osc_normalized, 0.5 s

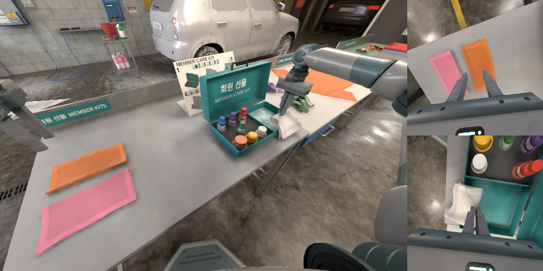R 659 -475 942, -5 -2 -100, 90 44 -5, 5. L 479 447 1041, 0 0 -100, 96 26 0, 46. Base. Head -7 45. Camera 136 -10 1350, 70 -9 -71, -12 -99 0

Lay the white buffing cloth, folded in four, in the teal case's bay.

[0.265, 0.126, -0.118, -0.014, 0.030, 0.001, 0.92, 0.000, 0.000, 0.000, 0.000, 0.000, 0.000, 0.28, 0.000, 0.000, 0.000, 0.000, 0.000]
